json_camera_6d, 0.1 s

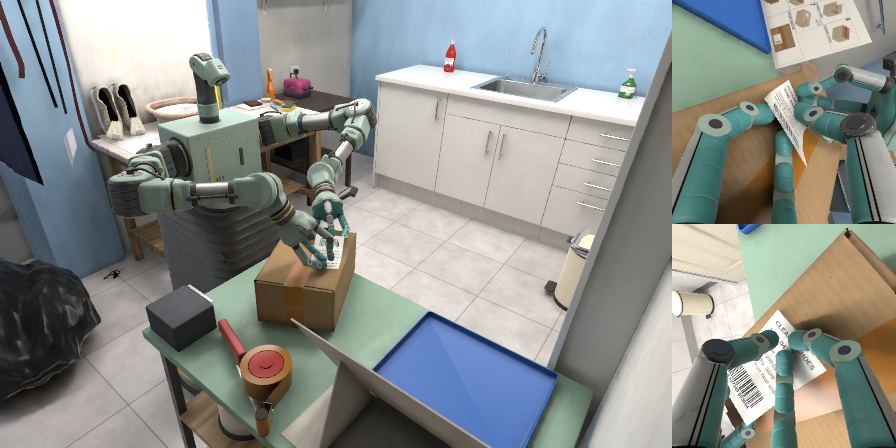R -29 87 1079, 59 69 43, -81 52 26, 11, tips 0 -14 147, 11 7 146, -11 7 146. L -10 36 1149, 13 75 -65, -6 -65 -76, 22, tips 0 19 147, 16 -9 146, -16 -10 147. Base. Camera 1544, 1 -87 -50
{"right": {"position": [-0.029, 0.087, 1.079], "rotation": [0.041, 0.500, -0.865, -0.810, 0.524, 0.265], "gripper": 0.011, "thumb": [0.000, -0.014, 0.147], "index": [0.011, 0.007, 0.146], "middle": [-0.011, 0.007, 0.146]}, "left": {"position": [-0.010, 0.036, 1.149], "rotation": [0.990, -0.138, 0.038, -0.062, -0.649, -0.758], "gripper": 0.022, "thumb": [0.000, 0.019, 0.147], "index": [0.016, -0.009, 0.146], "middle": [-0.016, -0.010, 0.147]}, "base": [0.000, 0.000, 0.000]}

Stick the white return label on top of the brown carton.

{"right": {"position": [-0.029, 0.097, 1.084], "rotation": [0.039, 0.505, -0.862, -0.818, 0.511, 0.263], "gripper": 0.029, "thumb": [0.000, -0.014, 0.147], "index": [0.018, 0.018, 0.151], "middle": [-0.023, 0.016, 0.151]}, "left": {"position": [-0.011, 0.028, 1.161], "rotation": [0.990, -0.138, 0.038, -0.061, -0.648, -0.759], "gripper": 0.022, "thumb": [0.000, 0.019, 0.146], "index": [0.016, -0.009, 0.146], "middle": [-0.017, -0.010, 0.146]}, "base": [0.000, 0.000, 0.000]}
